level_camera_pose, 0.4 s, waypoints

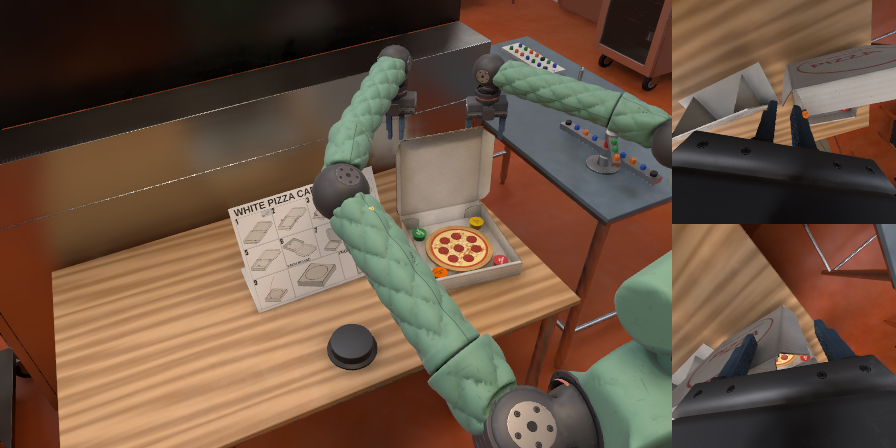R 383 930 1442, 4 100 0, 100 -4 -8, 80. L 115 863 1368, 2 100 -8, 97 -4 -23, 20. Base. Camera 2023, -4 65 76, 100 6 0
R596733611504600500600496492080 L529716592502600492597496477020 B500500500

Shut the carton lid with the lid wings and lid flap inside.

L526713596500600496598501521020
